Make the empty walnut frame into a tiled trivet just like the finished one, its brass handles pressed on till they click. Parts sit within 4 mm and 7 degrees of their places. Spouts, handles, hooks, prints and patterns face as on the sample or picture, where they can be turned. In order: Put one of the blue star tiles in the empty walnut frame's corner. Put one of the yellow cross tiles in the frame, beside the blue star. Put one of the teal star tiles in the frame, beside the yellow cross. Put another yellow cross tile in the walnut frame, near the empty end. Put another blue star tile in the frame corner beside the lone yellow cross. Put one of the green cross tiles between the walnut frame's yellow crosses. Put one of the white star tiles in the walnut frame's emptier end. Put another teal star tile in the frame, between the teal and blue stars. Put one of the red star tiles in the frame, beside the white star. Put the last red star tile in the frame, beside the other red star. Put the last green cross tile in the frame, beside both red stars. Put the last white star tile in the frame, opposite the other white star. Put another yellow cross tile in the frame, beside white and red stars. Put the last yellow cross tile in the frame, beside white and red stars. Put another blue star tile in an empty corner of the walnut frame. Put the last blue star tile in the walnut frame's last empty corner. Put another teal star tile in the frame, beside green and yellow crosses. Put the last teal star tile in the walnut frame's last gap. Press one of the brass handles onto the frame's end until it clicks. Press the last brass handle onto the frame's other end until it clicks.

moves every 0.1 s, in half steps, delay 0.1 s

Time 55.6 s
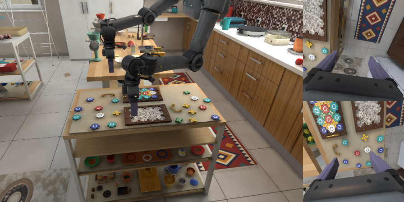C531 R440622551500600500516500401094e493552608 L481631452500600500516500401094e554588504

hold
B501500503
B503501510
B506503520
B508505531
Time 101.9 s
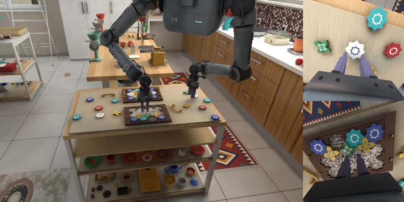C531 R490682526500600500400500494029e436580569 L575683579500600500519500402039e621606509

R378494487500556500500 L429490450499552499500
R377500489500560500500 L429500447499556499500
R376500486500560500500 L429500447500556500500
R378500484500560500500 L430500449500556500500
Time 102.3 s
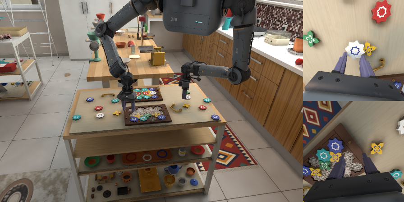C531 R463680524500600500406500535052e429571577 L559680568500600499479500402039e618606504

R381500487500560500500 L432500450500556500500
R381500490499558501500 L432500453500556500500
R381500487499558501500 L432500453500556500500
R381500487500560500500 L430500451500558500500
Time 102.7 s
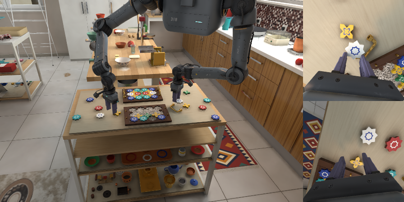C531 R437680521500600500432500573052e426566580 L544680557500600500440500420039e617606505

R379498486501560501500 L429500450500558500500
R376500486501558501500 L427500449500556500500
R378500487500558500500 L429500447500556500500
R384502487500554500500 L432500450500552500500
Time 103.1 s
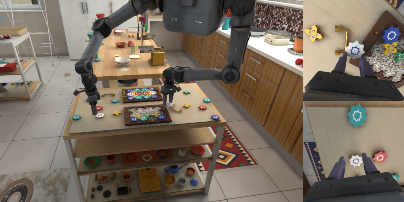C531 R410680518500600500471500596052e425565576 L528680546500600500412500453039e609607508

R396506488499544501500 L436504454500546500500
R433516492500530503500 L454510468500534500500
R466522498501516501500 L475516482501520501500
R490518502 L493512493
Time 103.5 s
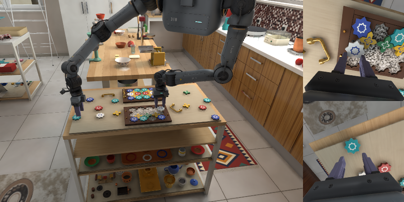C531 R391682516500600500500500600052e427568564 L516682538500600500402500482039e599607509

hold
R497502500
hold
hold
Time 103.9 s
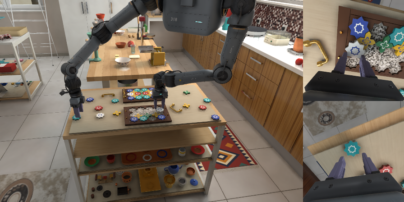C531 R390684516500600500501500600052e428569561 L516683537500600500401500484039e597606508

R500508500 L500506500
R501518501 L499512501
R503522500 L499516501
R500522500 L501516501
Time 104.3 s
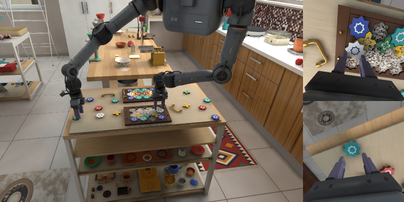C531 R390687516500600500501500600052e429570559 L516685537500600500401500484039e597606508

R500516500 L500514500
R499510499500500500482 L499512499500500500510
R499506499 L499506501500500500506
L500502500
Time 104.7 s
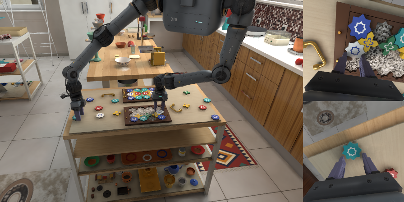C531 R390690516500600500501500600052e431572555 L516688537500600500401500484039e596606507

hold
hold
hold
R500498500 L500496500
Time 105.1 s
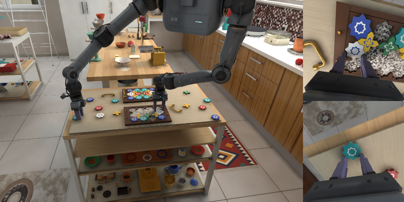C531 R390690516500600500501500600039e432573554 L516688537500600500401500484045e596606507

R500484500 L500482500
R504470501 L507468501
R527458500500508500500 L538456497
R559454498500520500500 L577454490
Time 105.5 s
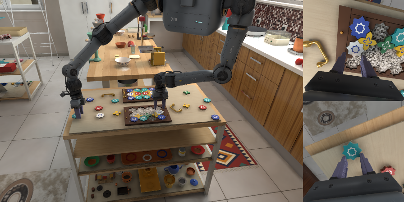C531 R391685516500600500502500600039e430571559 L517683537500600500401500484045e597606508

R595470495500530500500 L613462485
R617490495499538499500 L627470484
R626500491499542499500 L631474483
R626502491500542500500 L630474484
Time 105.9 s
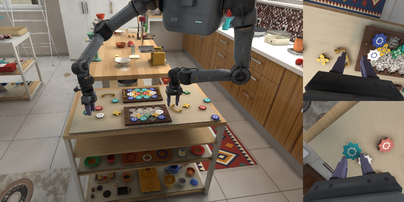C531 R412680515500600500526500597039e428569574 L541675534500600500401500484045e620606505

R624500490500544500500 L621474485
R624500493500544497500 L611476486
R623500494500544497500 L580484490
R624502493500546500500 L548492493
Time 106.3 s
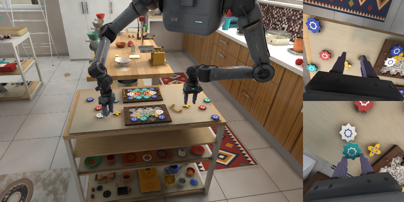C531 R440680513500600500556500583039e432575579 L567669531500600500401500484045e643597494

R621500493500546500500 L521496498
R621500493500544500500
R623500494500544500500
R624500493500544500500
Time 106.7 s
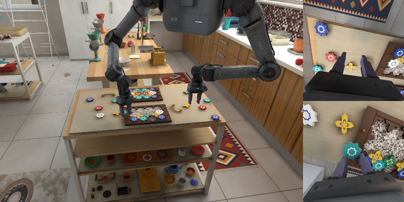C531 R467680511500600500581500559039e441584579 L571668530500600500401500484045e647593489

R623502494501544499500
R621502493501542499500
R610502493500538500500
R595504495500532500500
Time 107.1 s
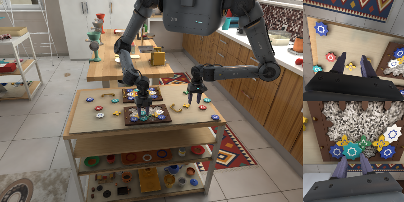C531 R494680510500600500595500530039e455595576 L571668530500600500401500484045e647593489

R565512498500520500500 L500500500
R534516499500510500500
R511512500
R500504500500502500500
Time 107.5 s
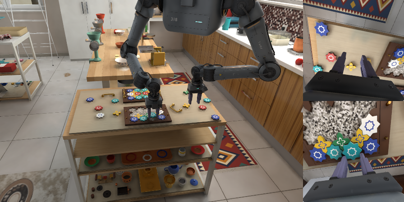C531 R506683509500600500599500517039e465600575 L571668530500600500401500484045e647593489

hold
hold
R500506497
R500512497500498500500
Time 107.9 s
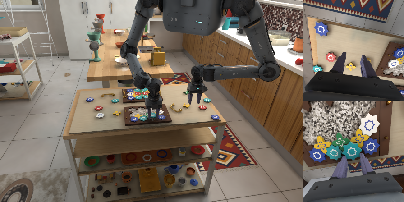C531 R506683509500600500599500516039e465600575 L571668530500600500401500484045e647593489

R500516497
R499518499
R500516500
R500512500500500500510
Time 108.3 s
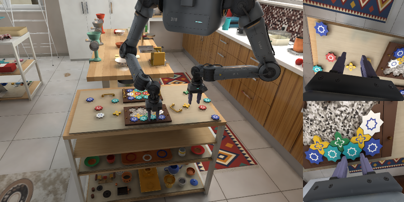C531 R506687509500600500599500517039e464600573 L571668530500600500401500484045e647593489

R500506500500500500506
hold
hold
hold
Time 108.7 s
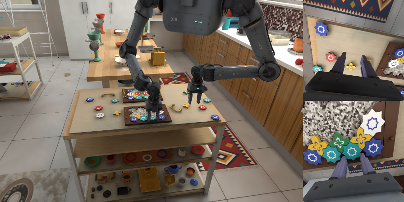C531 R506688509500600500599500517048e464600573 L571668530500600500401500484045e647593489

hold
R500498500
R500484500
R500466500e503502506
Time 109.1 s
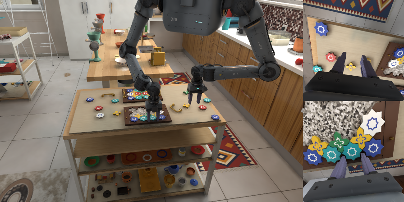C531 R506688509500600500599500517045e464600573 L571668530500600500401500484045e647593489

R503442500e519508506
R503424497500500500500e535516500
R504436496499500499500e483494457
R501458496e418460412
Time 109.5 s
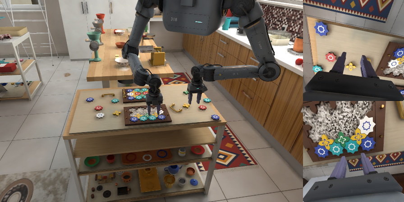C531 R507674509501600499599499517045e468601574 L571668530500600500401500484045e647593489

R490476502503500503500e418452415
R492490506e459472456
hold
hold
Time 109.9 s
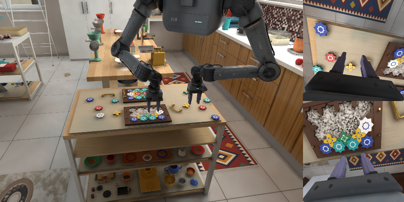C531 R506670509500600500599500517045e454594560 L571668530500600500401500484045e647593489

hold
hold
hold
B494495497
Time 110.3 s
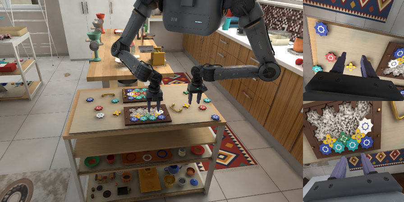C531 R506670509500600500599500517045e454594560 L571668530500600500401500484045e647593489

B484486491
B474476484
B465468479
B459463477
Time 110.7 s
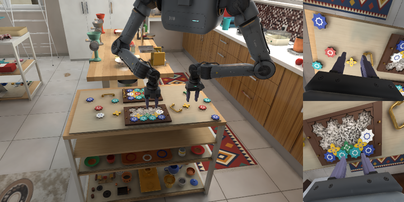C531 R502670521500600500599500514045e452594570 L568668540500600500401500487045e644593495

B458463476
B461466478
B468472482
B478480487
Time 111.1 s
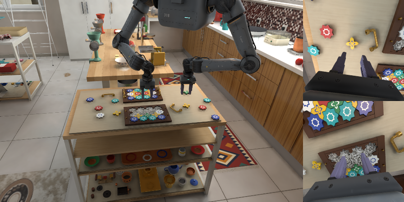C531 R495670549500600500600500507045e449594601 L562668563500600500400500494045e634593512

B490491493
hold
hold
hold
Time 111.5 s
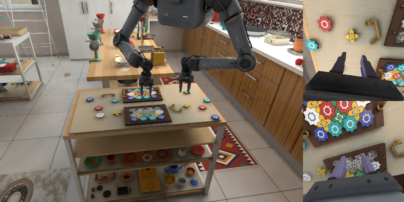C531 R494670555500600500600500505045e448594612 L561668568500600500400500496045e631593518

hold
hold
hold
hold
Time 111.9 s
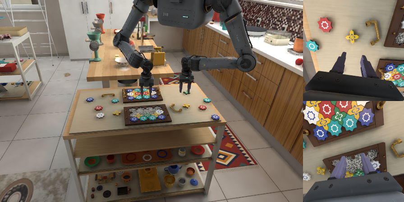C531 R494670554500600500600500505045e448594611 L561668568500600500400500496045e632593518

hold
L510504495500494500507
L522510491500488500500
L543518483500476500500
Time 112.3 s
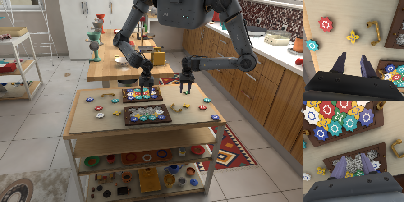C531 R494670555500600500600500505045e448594612 L562669567500600500400500493045e632593517

L561526475500466500500
L580532468500456500500
L586536463500450500500
L582536467500454500500
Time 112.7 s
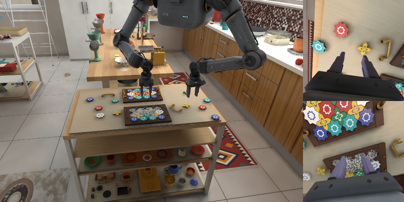C531 R494670554500600500600500505045e448594612 L576675561500600500406500465052e632585502

L570536475500462500500
L542532484500476500500
L519526491500488500500
L506516497
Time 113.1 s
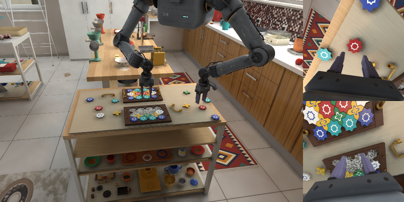C531 R494670554500600500600500505045e448594612 L589682556500600500418500443052e638578499

hold
hold
hold
L497510500
L497520500
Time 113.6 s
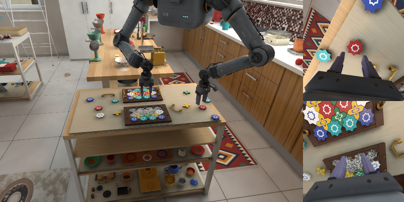C531 R494670555500600500600500505045e448594611 L589684556500600500418500443052e638578499

L499522501
L500520500
L500516500
L500512500500500500482
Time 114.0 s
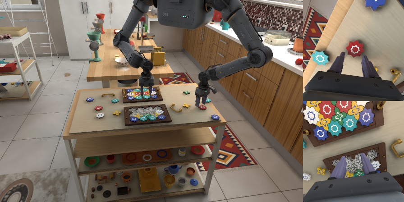C531 R494670555500600500600500505045e448594611 L589688556500600500418500443052e637580501

L500506500
hold
hold
hold
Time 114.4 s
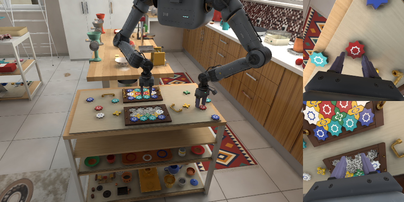C531 R494670554500600500600500505045e448594611 L589690556500600500418500443052e637581501

hold
R497500500500498500507 L500498500
R487502499500492500500e481488496 L500486500
R472504495500482500500e463474490 L494470497
